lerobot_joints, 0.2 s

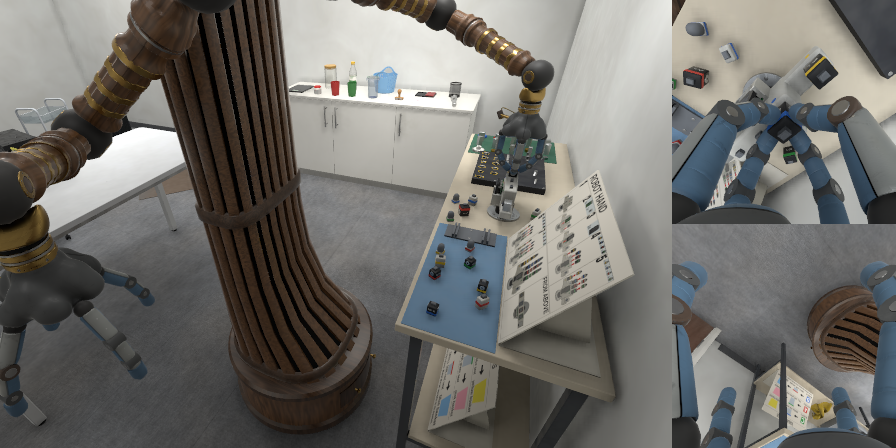R joints -13 -52 75 128 52 -102 -129, 50 -638 981, 0 0 -100, 0 100 0, 195, tips 0 -110 179, 109 0 179, 0 109 179, -109 0 179. L joints 65 77 -111 96 73 -70 -54, 643 419 937, 2 0 -100, 0 100 0, 23, tips 0 21 178, 18 0 178, -1 -22 179, -20 0 178. Torso joints 504. Base. Camera 581 -784 1448, -37 74 -56, 90 43 -3
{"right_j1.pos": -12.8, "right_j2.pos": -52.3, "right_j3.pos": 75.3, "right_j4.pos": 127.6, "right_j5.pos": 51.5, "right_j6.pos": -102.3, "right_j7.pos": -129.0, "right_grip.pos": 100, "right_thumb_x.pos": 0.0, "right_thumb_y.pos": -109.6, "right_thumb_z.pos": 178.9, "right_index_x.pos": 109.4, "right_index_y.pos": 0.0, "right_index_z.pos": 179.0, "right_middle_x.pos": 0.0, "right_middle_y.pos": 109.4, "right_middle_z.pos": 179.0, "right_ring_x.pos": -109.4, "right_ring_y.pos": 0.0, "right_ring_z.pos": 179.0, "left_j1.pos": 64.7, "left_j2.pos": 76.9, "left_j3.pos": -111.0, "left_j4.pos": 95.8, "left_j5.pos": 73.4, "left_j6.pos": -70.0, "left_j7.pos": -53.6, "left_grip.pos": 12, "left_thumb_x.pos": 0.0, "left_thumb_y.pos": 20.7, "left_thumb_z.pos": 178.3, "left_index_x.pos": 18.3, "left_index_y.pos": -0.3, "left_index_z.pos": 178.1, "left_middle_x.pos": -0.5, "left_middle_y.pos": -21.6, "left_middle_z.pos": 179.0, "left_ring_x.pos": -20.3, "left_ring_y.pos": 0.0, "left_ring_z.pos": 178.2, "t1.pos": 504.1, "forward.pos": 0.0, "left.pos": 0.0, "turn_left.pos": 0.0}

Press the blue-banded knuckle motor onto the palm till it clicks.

{"right_j1.pos": -12.7, "right_j2.pos": -52.3, "right_j3.pos": 75.2, "right_j4.pos": 127.6, "right_j5.pos": 51.5, "right_j6.pos": -102.2, "right_j7.pos": -129.1, "right_grip.pos": 100, "right_thumb_x.pos": 0.0, "right_thumb_y.pos": -109.6, "right_thumb_z.pos": 178.9, "right_index_x.pos": 109.4, "right_index_y.pos": 0.0, "right_index_z.pos": 179.0, "right_middle_x.pos": 0.0, "right_middle_y.pos": 109.4, "right_middle_z.pos": 179.0, "right_ring_x.pos": -109.4, "right_ring_y.pos": 0.0, "right_ring_z.pos": 179.0, "left_j1.pos": 64.8, "left_j2.pos": 76.9, "left_j3.pos": -111.0, "left_j4.pos": 95.8, "left_j5.pos": 73.4, "left_j6.pos": -69.9, "left_j7.pos": -53.7, "left_grip.pos": 4, "left_thumb_x.pos": 0.0, "left_thumb_y.pos": 5.8, "left_thumb_z.pos": 170.3, "left_index_x.pos": -1.7, "left_index_y.pos": -0.3, "left_index_z.pos": 166.1, "left_middle_x.pos": -0.5, "left_middle_y.pos": 1.4, "left_middle_z.pos": 167.0, "left_ring_x.pos": 0.7, "left_ring_y.pos": 0.0, "left_ring_z.pos": 166.2, "t1.pos": 504.6, "forward.pos": -0.1, "left.pos": 0.1, "turn_left.pos": 0.0}
